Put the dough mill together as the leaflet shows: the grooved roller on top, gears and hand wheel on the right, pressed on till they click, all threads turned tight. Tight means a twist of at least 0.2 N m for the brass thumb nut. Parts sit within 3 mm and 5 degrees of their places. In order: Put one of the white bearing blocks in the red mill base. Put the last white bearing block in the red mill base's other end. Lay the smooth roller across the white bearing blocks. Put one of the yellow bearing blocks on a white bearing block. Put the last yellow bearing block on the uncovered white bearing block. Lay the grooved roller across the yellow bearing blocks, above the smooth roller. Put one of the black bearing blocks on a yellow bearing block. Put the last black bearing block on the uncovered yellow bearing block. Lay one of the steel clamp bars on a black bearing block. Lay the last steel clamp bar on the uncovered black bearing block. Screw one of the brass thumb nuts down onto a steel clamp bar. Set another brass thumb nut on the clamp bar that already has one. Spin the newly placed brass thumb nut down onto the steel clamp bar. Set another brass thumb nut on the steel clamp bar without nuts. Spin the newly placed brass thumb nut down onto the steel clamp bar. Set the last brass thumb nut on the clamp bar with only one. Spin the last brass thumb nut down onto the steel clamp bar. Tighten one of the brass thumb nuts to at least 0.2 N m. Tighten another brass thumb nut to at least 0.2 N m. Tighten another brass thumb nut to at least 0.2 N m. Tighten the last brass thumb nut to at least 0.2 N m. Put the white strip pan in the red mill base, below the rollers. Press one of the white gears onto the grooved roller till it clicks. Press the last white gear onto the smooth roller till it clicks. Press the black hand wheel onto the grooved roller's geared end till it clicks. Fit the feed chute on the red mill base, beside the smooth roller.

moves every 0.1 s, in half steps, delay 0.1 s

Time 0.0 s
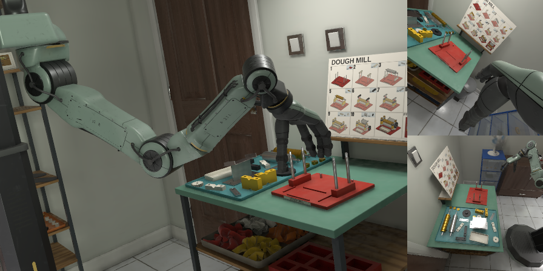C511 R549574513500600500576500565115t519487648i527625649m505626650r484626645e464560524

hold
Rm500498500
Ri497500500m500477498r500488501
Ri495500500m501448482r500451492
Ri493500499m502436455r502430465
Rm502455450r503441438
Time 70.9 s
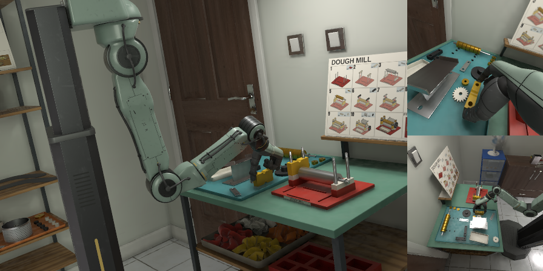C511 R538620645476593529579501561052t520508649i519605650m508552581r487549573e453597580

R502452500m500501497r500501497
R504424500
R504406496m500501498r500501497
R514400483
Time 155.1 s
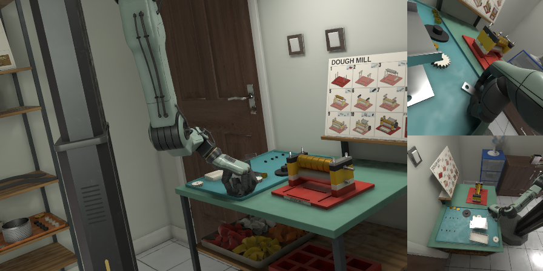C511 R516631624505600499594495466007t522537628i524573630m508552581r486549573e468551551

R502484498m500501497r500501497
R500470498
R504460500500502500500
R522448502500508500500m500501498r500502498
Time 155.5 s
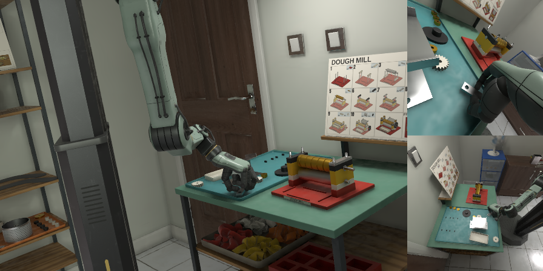C511 R516628624505600498594495466007t522537629i524572630m508553578r486550569e468551549

R544440503500518500500
R566442505498526500500
R580446507498530500500
R586448508500534500500
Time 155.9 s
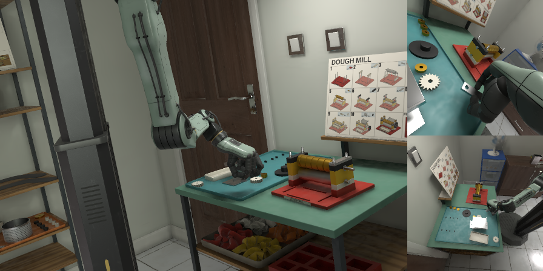C511 R527614625504600498587495452007t522537629i524572630m508554576r486552567e472549557

R586448508500534500500
R586448506498534498500
R586448506498534498500
R584450507498532500500
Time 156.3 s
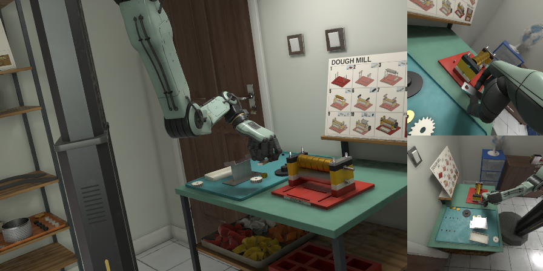C511 R546603626503600497572495431007t522537629i524572630m508554576r486552567e483544570

R578452507498530500500
R560466505500524498500
R542482503500516498500
R520492500
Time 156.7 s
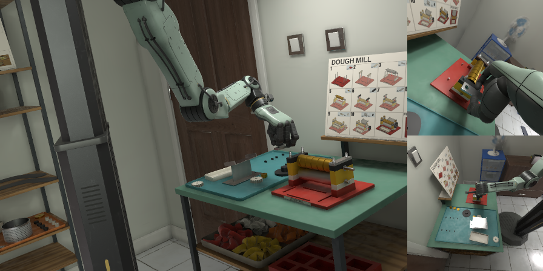C511 R561595628503600496556495418007t522537629i524572630m508554576r486552567e494537580

R506496501500502500500
R500498500
hold
hold
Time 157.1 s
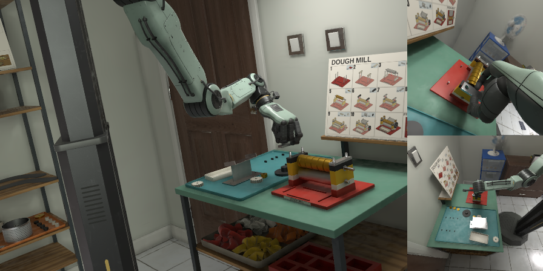C511 R563594628502600496555495416007t522537629i524572630m508554576r486552567e495536581

hold
hold
R510502483500500498500
R520504468502500496500
R520506464
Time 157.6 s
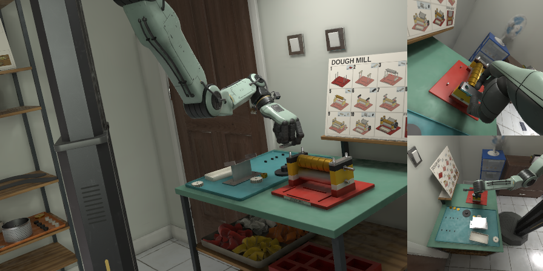C511 R564594625503600496555495416007t522537629i524572630m508554576r486552567e494537580

R517508470502500498500
R510512483502500498500
R503516494
R500518500
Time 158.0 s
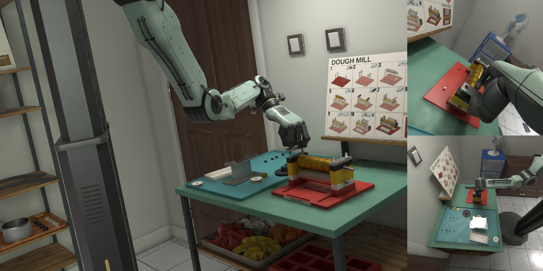C511 R567597620504600498555496416007t522537629i524572630m508554576r486552567e494539575

R500518500
R500516500
R500516500
hold
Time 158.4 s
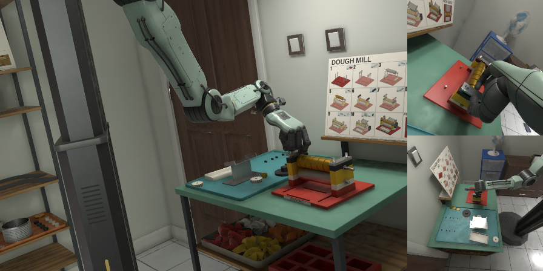C511 R567601620505600498555496416007t522537629i524572630m508554576r486552567e494539575

hold
hold
R500500498
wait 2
Rt500506498i501495498
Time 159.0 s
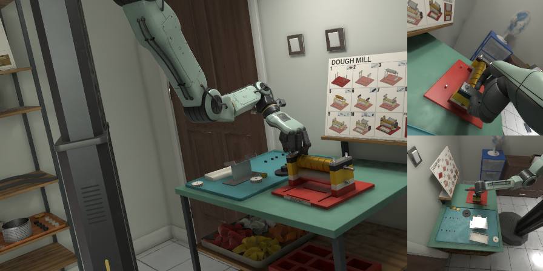C511 R567602620505600498555496416007t522537629i524572630m508554576r486552567e494539575

Rt500500499i500499500
Rt500499500i500501500
Rt500499500
Rt500498500i500502500
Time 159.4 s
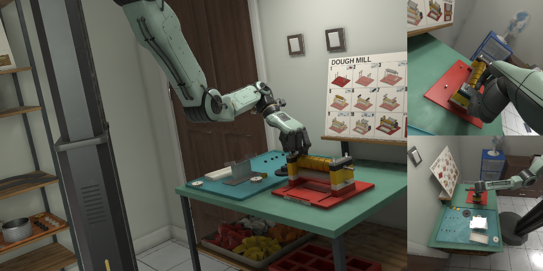C511 R567601620505600498555496416009t522535628i524574630m508554576r486552567e494539575

hold
Rt500495500i499505500m500500501r500500501
Rt500496500i499506500m500499506r500498505
Rt500498500m500499507r500499506
Ri500504500m500500507r500499506
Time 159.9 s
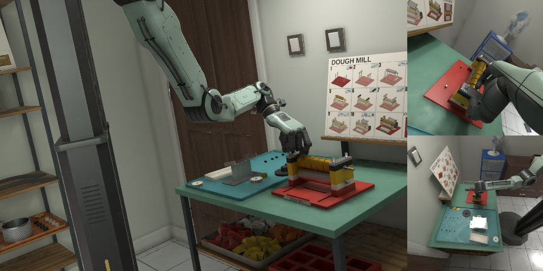C511 R567602620505600498555496416016t522531628i523579630m508553581r486550571e494539575

Rt500501500i500502500m500500507r500499506
Rm500500506r500498505
Rr500498504
Rm500500502r500499503
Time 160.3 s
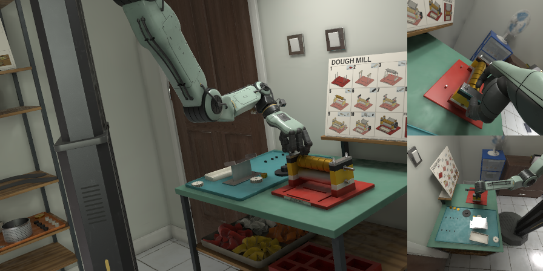C511 R567602620505600498555496416016t522532628i523581630m508552588r486549578e494539575

hold
R500490500
R500474500
R500462500
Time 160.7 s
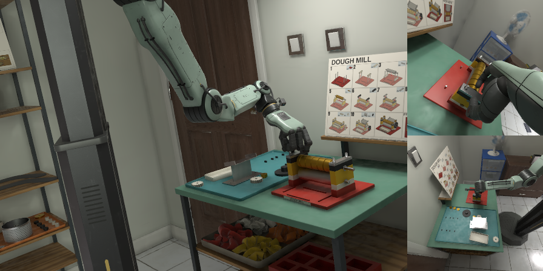C511 R567599620505600498555496416016t522532628i523581630m508552589r486548580e494539575

R498460500
R500472500
R500488500
hold
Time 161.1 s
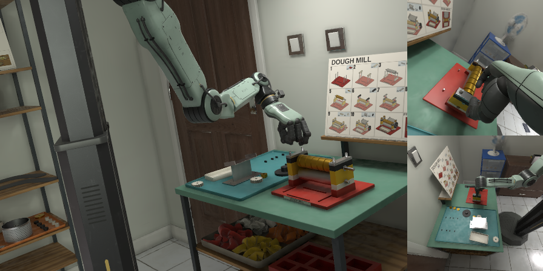C511 R567593620505600498555496416016t522532628i523581630m508552589r486548580e494539575

hold
hold
Rt501497505i499504507
Rt501486516i497518517
Rt501474520i496533518
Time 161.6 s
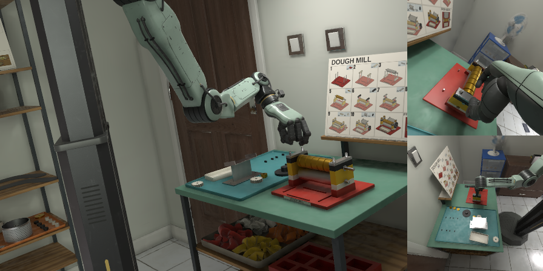C511 R567593620505600498555496416020t523530632i522585636m508552589r486548580e494539575

Rt498466514i498532510
Rt497470503i500523500
Rt497482498
hold
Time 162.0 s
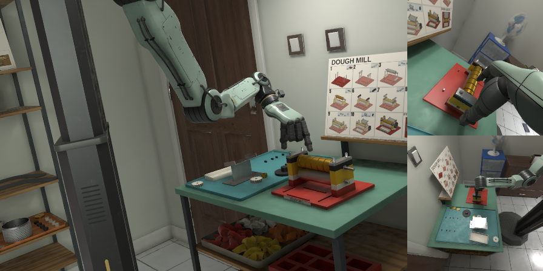C511 R567593620505600498555496416079t521490648i520622649m508552589r486548580e494539575

hold
hold
R502486504500496500500t500505501i500499500
R503472508500490500500t500509501i500495500
R506474519500478500500t500511501i500493500
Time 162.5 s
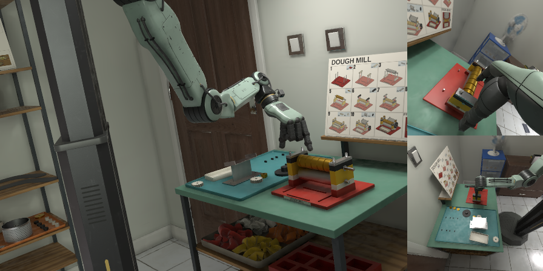C511 R568591621505600498557496418076t520490648i520618650m508552589r486548580e494539575

R509486527500464502500t500511500i500494499
R512494534500456500500t500510500
R512500538500454500500t500511500i500494499
R512500538500454500500t500511500i500492500
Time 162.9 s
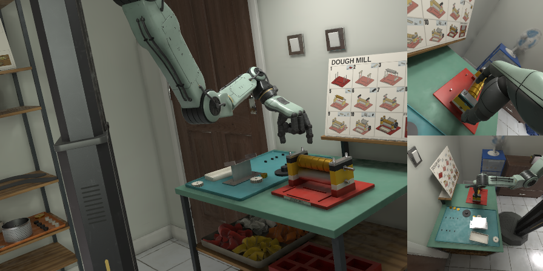C511 R570588627504600499577496436058t520504649i520610650m508552589r486548580e492541574

R512500538500452500500t500511500i500490500
R512502538502452500500t500510500i500490500
R514502538502454500500t500509500i500490500
R514500538500452500500t500509500i500489500
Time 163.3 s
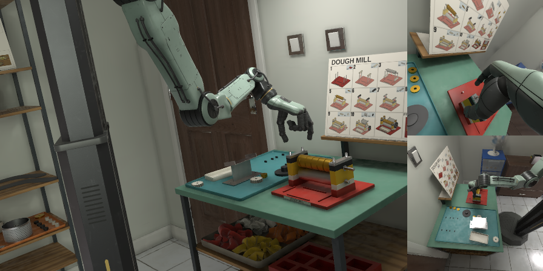C511 R572588635504600499593496463041t520516649i520599650m508552589r486548580e491542572

R514500538500452500500t500509500i500489500
R514500538502454500500t500501500i500497500
R514500538502454500500t500508498i501491498m500500498r500500497
R514500538502452500500t499500500i500498500m500500501r501500500
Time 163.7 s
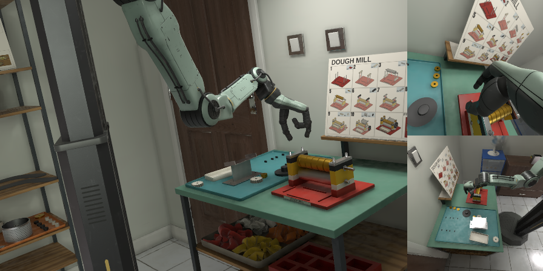C511 R575588644503600500600497503026t520525649i520588650m508552589r486548580e492542570

R514502538502452500500t499500500r500500501
R514502538502452500500t500506499i500494499m500500499r500500499
R514500538502452500500t500501500i499500500m499500500r500500501
R514500538502454500500t500504500i500496500r500501500
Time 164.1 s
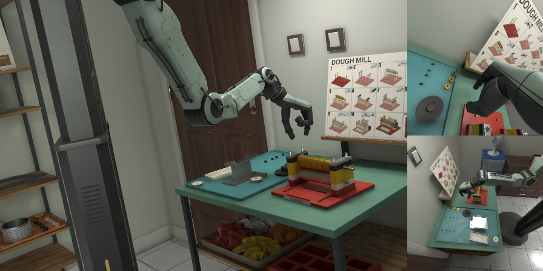C511 R578589651503600500594498534021t519528648i520584650m508552589r487548579e495541571

R514500538500454500500t500497501i499504501r500500501
R514500538500452500500i500502500m500500501
R512500538502452500500
R514500538502454500500
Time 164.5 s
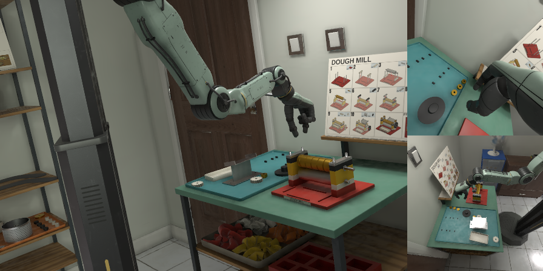C511 R581589661502600500573498569021t519528649i520584650m508552590r487548580e503536574

R514500538502454502500
R512500536500456502500
R513498532502462500500
R509498523502470500500
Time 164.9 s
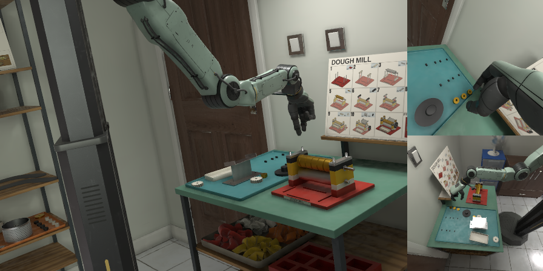C511 R584589669502600500546499589021t519528649i520584650m508552590r487548580e512528580

R506500515502480500500
R503500508502490500500
hold
hold
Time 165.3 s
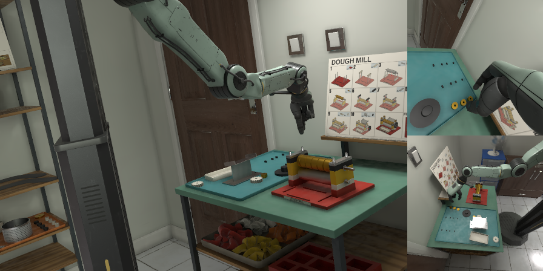C511 R585589672502600501534498594021t519528649i520584650m508552590r487548580e516525582

hold
hold
R500508500e502506502
R500522500e502520502
R498536500e502534502
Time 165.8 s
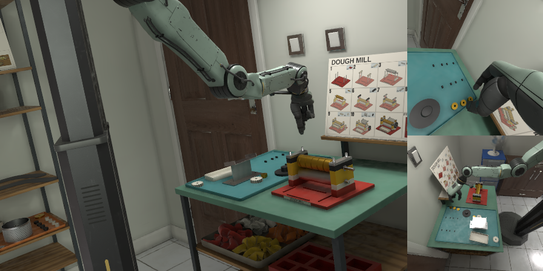C511 R585591672502600502534498594021t519528649i520584650m508552590r487548580e516527582

R500546500e502538502
R500548500e502538502
R500540500e502538500
R500536500500500500500e500538500
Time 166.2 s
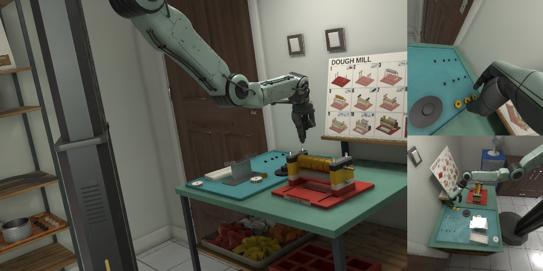C511 R585600672502600501534498594021t519528649i520584650m508552590r487548580e516533583

R500536500e500538500
R500536500e500540500
R500538500e500540500
R498540498e500540500
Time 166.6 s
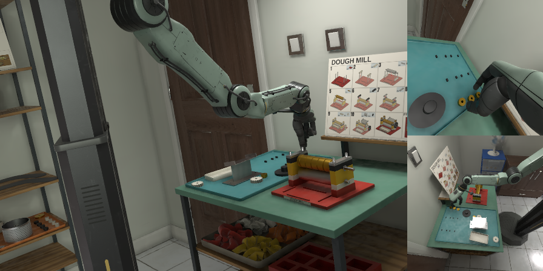C511 R585608672502600501534498594021t519528649i520584650m508552590r487548580e516542583

R498536498e500538500
R500526500e500538500
Re500526500
hold
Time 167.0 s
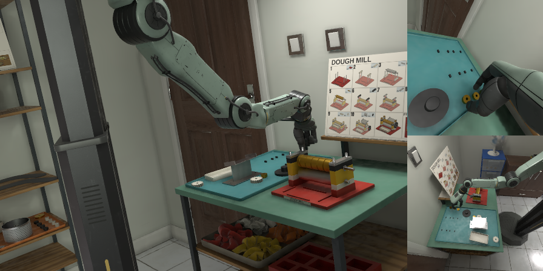C511 R585616672502600501534498594021t519528649i520584650m508552590r487548580e516552582

hold
hold
hold
hold
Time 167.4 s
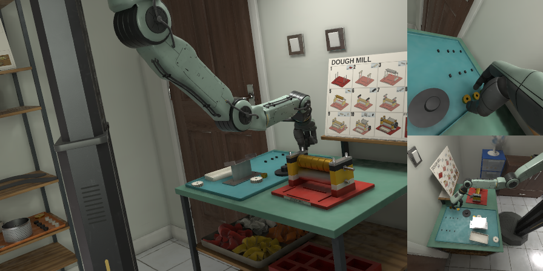C511 R585615672502600501534498594021t519528649i520584650m508552590r487548580e516551582

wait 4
R500520498500500502500
R500542498
R500548498
R500542500
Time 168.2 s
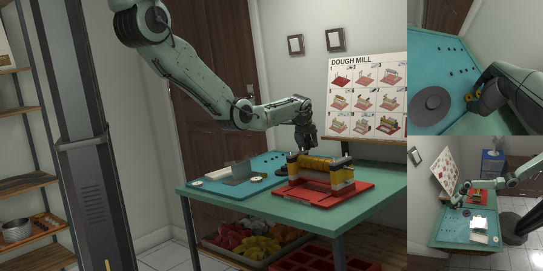C511 R585621672501600501534499594021t519528649i520584650m508552590r487548580e517550583

R500524500
hold
hold
Rt500502500i500499500
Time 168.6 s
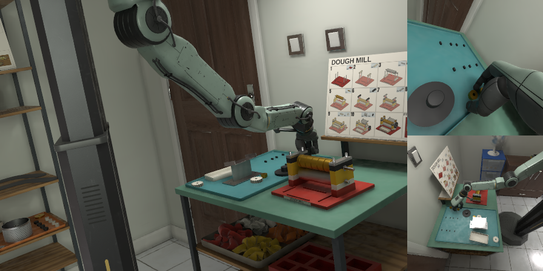C511 R585626672501600501534499594022t519528649i520584650m508552590r487548580e518549584

Rt500506500i500496500
Rt500509500i500493500
Ri501490500
Ri500496500
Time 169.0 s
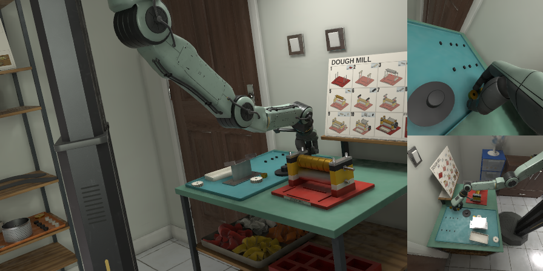C511 R585625672501600501534499594012t519534649i521578650m508552590r487548580e518549584

Rt500501500i499500500
Rt501506498i501495498m500500499r500500499
Rt501512497i502489497m500499496r500500496
Rt501515496i502486496
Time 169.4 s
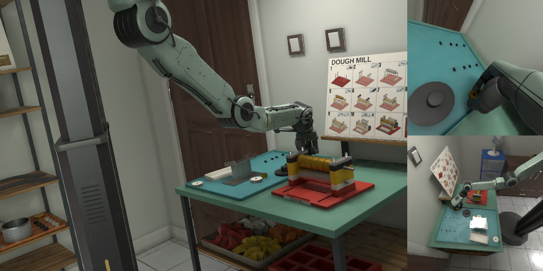C511 R585626672501600501534499594010t520535649i521577650m508552589r487548579e518549584

Rm500500496r500500496
Rt501515496i502486496m500500496r500500497
Rm500500496r500500497
Rm500500496r500500497
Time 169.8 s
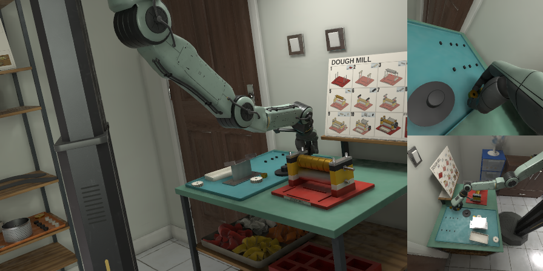C511 R585626672501600501534499594009t520536649i521576649m508552584r487548574e518549584

R500496498m500500496r500501497
R501480490
R505460476m500500497r500501497
R510452449
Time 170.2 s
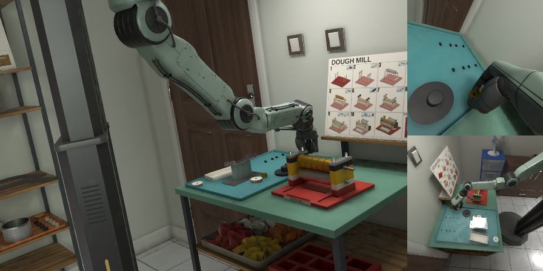C511 R585621670501600501534498594008t520537649i521576650m508552579r487550570e516552581

R517452421500502502500m500501498r500501498
R520456408500504502500
R521456404m500502498r500502499
R519458401498502502500
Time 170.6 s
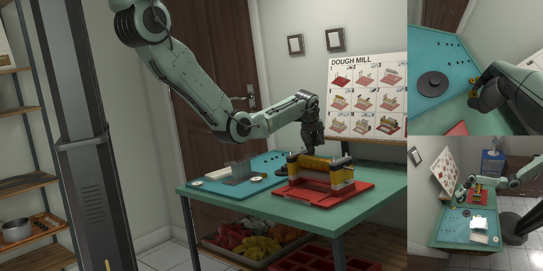C511 R589611651501600502536498593009t520537649i521576650m508553577r487551568e513560569

R521458404498502502500
R521458404500502502500
R521456402500502502500
R521458402498502502500
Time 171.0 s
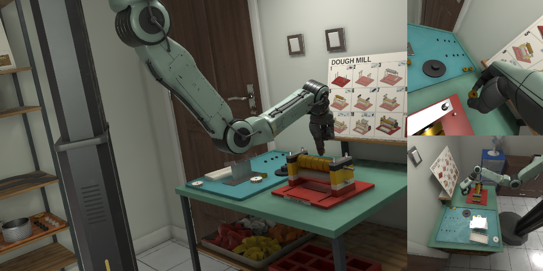C511 R593603632501600503537497593010t520537649i521576650m508554576r487552567e512563562

R521458404498504502500
R521458404
R521456402498502502500
R521456402498502502500
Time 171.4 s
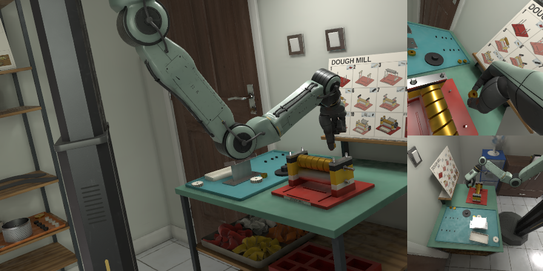C511 R598593611501600502539497592010t520537649i521576650m508554576r487552567e513565553

R521458404498502502500
R521468406498502502500
R520484412498502502500
R513512439
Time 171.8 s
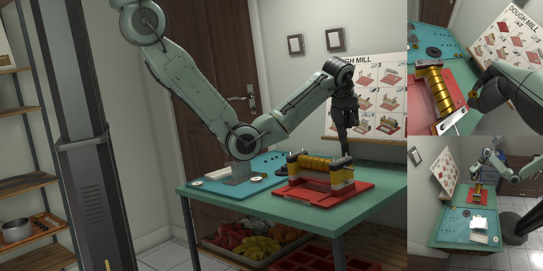C511 R602585588501600502541498591010t520537649i521576650m508554576r487552567e517564544

R505532472
R501526492
R500508500500502500500
R500500500
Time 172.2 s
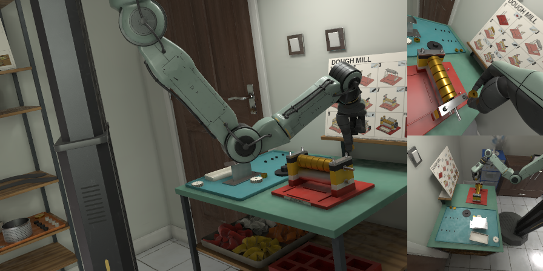C511 R603590585500600502541498591010t520537649i521576650m508554576r487552567e516565542

hold
hold
hold
hold
R490502503
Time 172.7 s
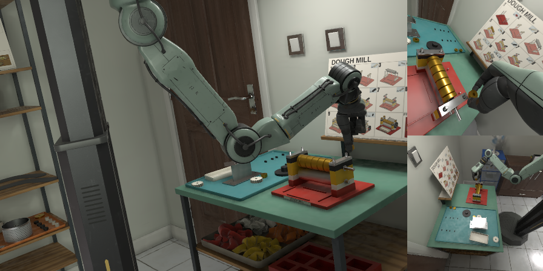C511 R603590585500600502542498591010t520537649i521576650m508554576r487552567e516565542

R479504504498500498500
R482510502
R492514501
R500516500
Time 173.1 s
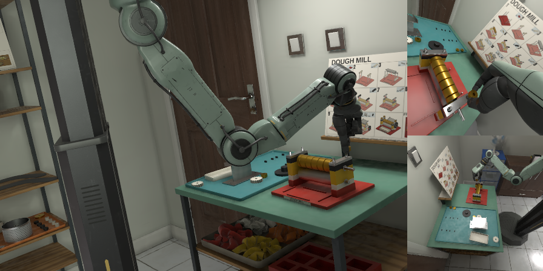C511 R600591585502600501542499591010t520537649i521576650m508554576r487552567e512567542

R500514500500504500500
R500508500500532500500
R498502500500562500500
R498500500500574500500
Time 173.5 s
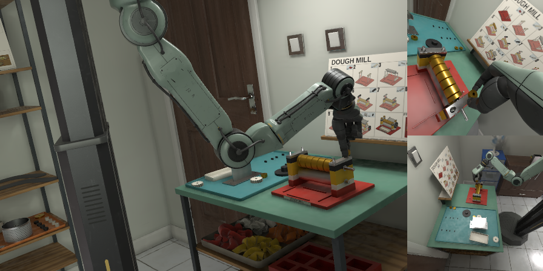C511 R600594585501600501551499586009t520537649i521576650m508554576r487552567e509568543

R500502500500574498500
R500502500500572498500
R500500500500572498500
R500502500498572500500
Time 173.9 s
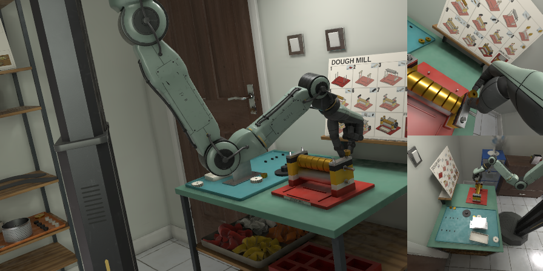C511 R600594585502600501591498540009t520537648i521576650m508554576r487552567e498572546

R500502502498572500500
R500500502498572500500
R502500500498572500500
R502502500498572500500
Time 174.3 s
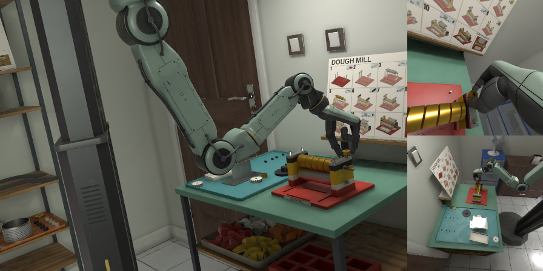C511 R600594585502600500600498493009t520537648i521576650m508554576r487552567e497572550

R500500500498548500500
R500500500498518500500
R502500500500504500500
hold
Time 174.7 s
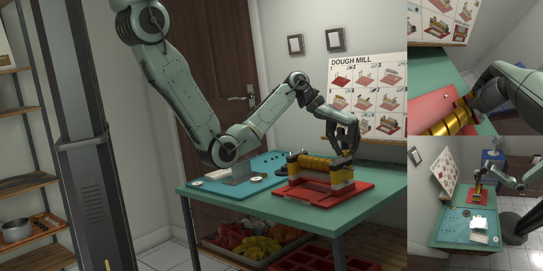C511 R600594585502600498591498459010t519536649i521576650m508554575r487552567e500570555

Rt501513497i501489497
R504502498505500513500t501505499i501495499
R506504497513500528500t500499500i501500500
R493500489516498534500i500501500
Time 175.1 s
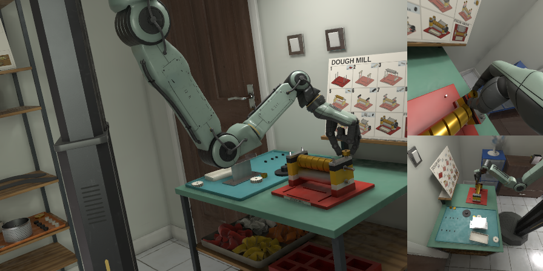C511 R600594585496600501591505458011t519536649i521576650m508554575r487552567e505568556

R472492483515494532500
R453490489510492521500t500499500i499499500
R445494504503492508500t500497500i500498499
R456498529500492502500t500496500i501497499
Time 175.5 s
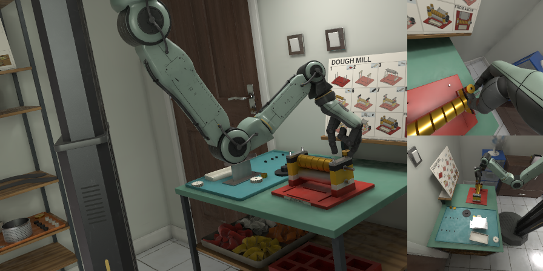C511 R593593583477597510590525463015t519535649i520583651m508554575r487552567e506568553

R480500554500492502500i501498499
R514502554500492502500i501499499
R545502533500492500500
R552500502500492500500t500499500i500503500m500500501r500499501
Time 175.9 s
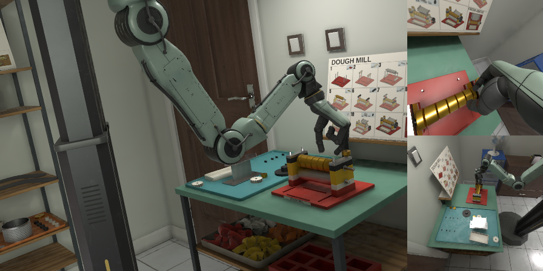C511 R591592592476597508591525468016t519531649i521578649m508554575r487552567e508566557

R541500474502492500500i499502501m500499505r500498504
R521498460502492500500t500499500m500499506r500498506
R503498456500492498500m500499505
R482502460498494498500
